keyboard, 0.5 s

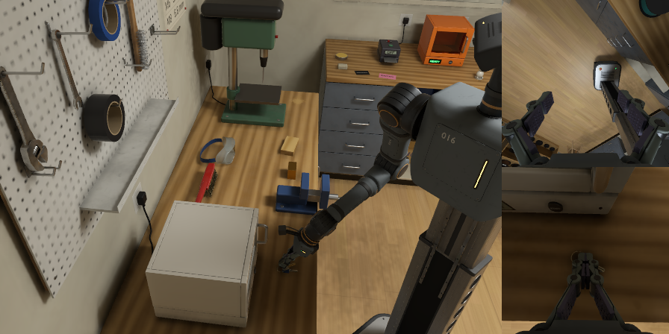R 121 1119 916, -47 88 6, 13 0 99, 0. L 487 634 359, 0 100 0, -61 0 79, 106. Camera 1146, 1 62 79, 100 -1 0

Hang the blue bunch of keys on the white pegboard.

R> d12 r13 s1
